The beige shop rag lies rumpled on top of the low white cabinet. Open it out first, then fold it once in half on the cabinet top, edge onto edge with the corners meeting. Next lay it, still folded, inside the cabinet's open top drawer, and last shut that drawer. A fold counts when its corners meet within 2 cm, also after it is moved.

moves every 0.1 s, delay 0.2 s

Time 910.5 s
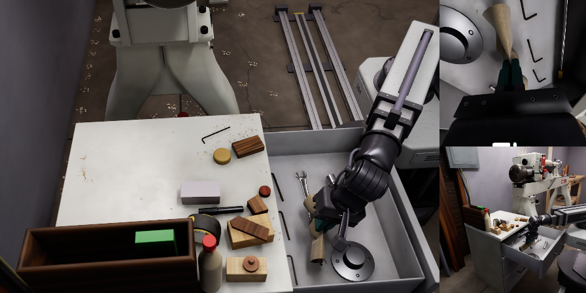C551 R559711363470595502405470509003e584665383

hold
hold
hold
hold
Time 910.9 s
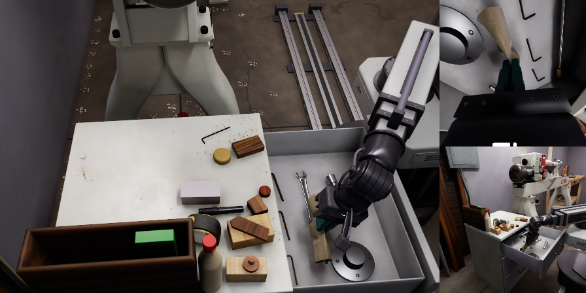C551 R559711363468595502406468509003e586665384

hold
hold
hold
hold
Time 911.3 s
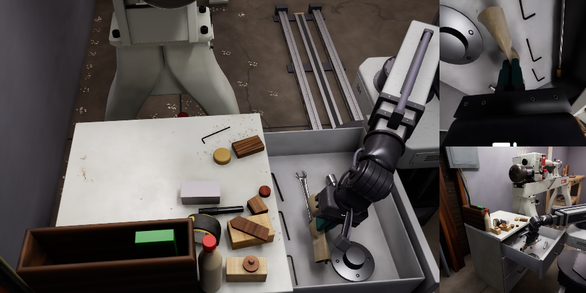C551 R559711363469595502406468509003e586665384

hold
hold
hold
hold
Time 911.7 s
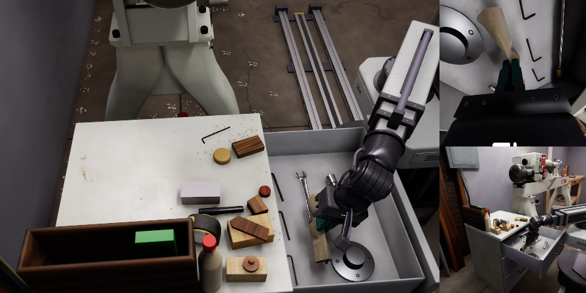C551 R559711363469595502406468509003e586665384

hold
hold
hold
hold
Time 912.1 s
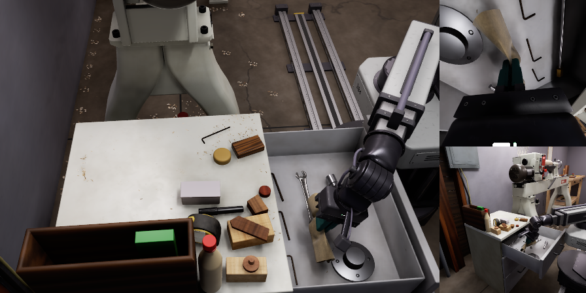C551 R559711363469595502406468509003e586665384

hold
hold
hold
hold
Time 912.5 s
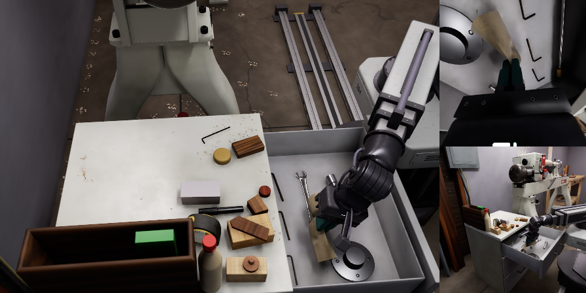C551 R559711363469595502406468509003e586665384

hold
hold
hold
hold
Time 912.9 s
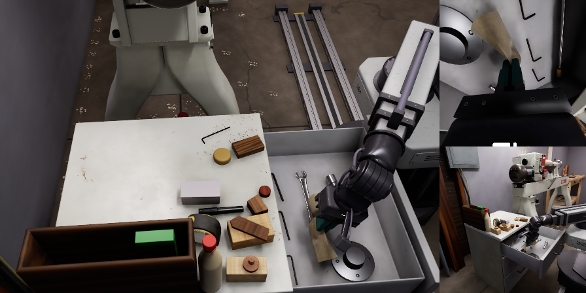C551 R559711363469595502406468509003e586665384

hold
hold
hold
hold
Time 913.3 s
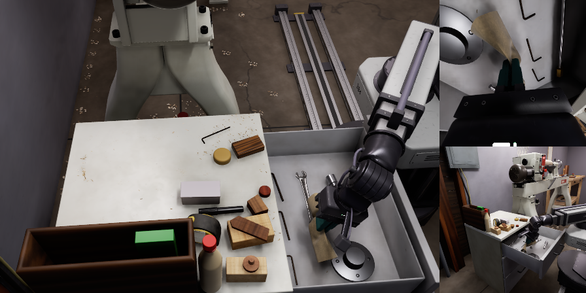C551 R559711363469595502406468509003e586665384

hold
hold
R500497500e500497499
R500492500e500492499
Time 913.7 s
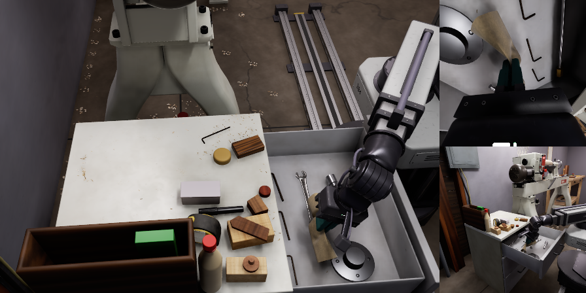C551 R559711363469595502406468509003e586665384

R500485500e500485499
R500479500e500480499
R500473500e501476500
R500469500e502475500
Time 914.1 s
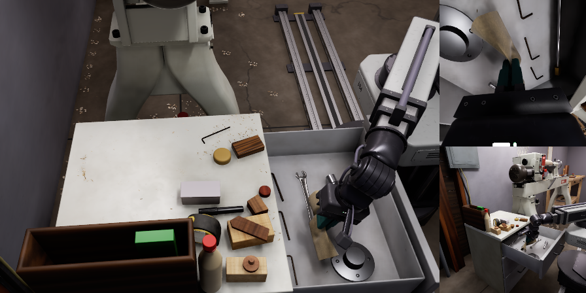C551 R559707363469595502406468509003e586662384

R500469500e502476500
R500469500e501476500
R500470500e500476500
R500469500e500476500
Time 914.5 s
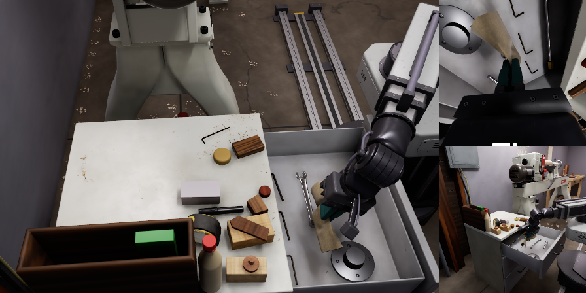C551 R559697363467594503406467509003e587652384

R500470500e500476500
R500470500e500476499
R500470500e500476500
R500469500e500476500
